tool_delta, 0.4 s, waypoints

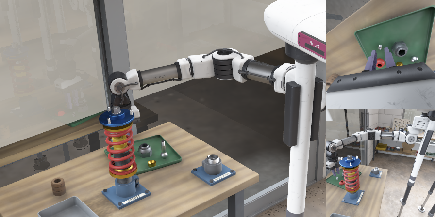R -199 932 1642, 0 100 0, 94 0 35, 23. Base. Camera 991, -3 44 90, 100 7 0

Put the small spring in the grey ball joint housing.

R500499532501500500500 B500500500
